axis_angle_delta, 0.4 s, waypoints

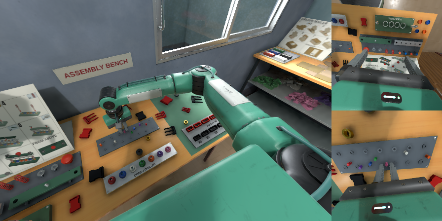R 543 11 37, 0 -1 -100, -19 98 -1, 18. L 386 401 286, -1 0 -100, 0 100 0, 110. Base. Camera 127 -31 570, 61 -29 -74, -42 -91 0

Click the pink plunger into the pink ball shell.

right position: -0.1 -0.1 -0.8; rotation: -0.06 0.07 -1.00 1.2
left position: 0.0 0.0 0.0; rotation: 0.98 0.20 -0.01 0.1
base: 0.0 0.0 0.0
